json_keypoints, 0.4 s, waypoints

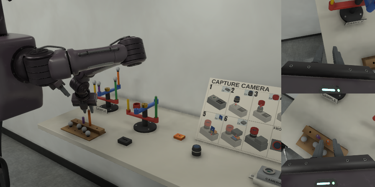R 425 -9 962, 46 34 -82, 59 -81 0, 25. L 525 285 964, 51 -15 -85, -28 -96 0, 25. Base. Camera -416 -997 1483, 74 58 -33, 61 -79 -3
{"right": {"points": [369.6, -49.7, 1060.4, 411.7, 9.2, 962.1, 438.4, -27.1, 962.1]}, "left": {"points": [463.7, 303.8, 1066.0, 518.3, 263.7, 964.4, 531.1, 307.2, 964.2]}, "base": [0.0, 0.0, 0.000]}

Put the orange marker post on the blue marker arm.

{"right": {"points": [376.7, -45.8, 1031.1, 418.8, 13.3, 932.9, 445.5, -23.0, 932.9]}, "left": {"points": [463.4, 303.5, 1065.8, 518.0, 263.3, 964.2, 530.8, 306.8, 964.0]}, "base": [0.0, 0.1, 0.000]}
